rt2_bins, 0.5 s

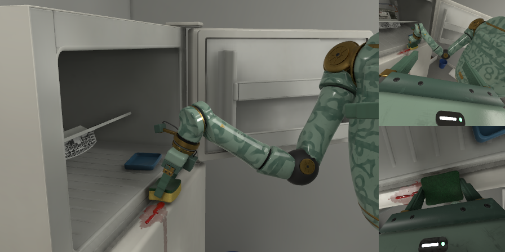R 494 -413 -5, 30 -31 -90, -70 -71 1, 81. L 383 115 277, -28 -94 -19, -96 27 4, 110. Camera 880 424 365, -47 -85 -22, -88 48 0

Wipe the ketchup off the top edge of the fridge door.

0 155 158 126 128 128 128 70 128 128 128 128 128 128 0
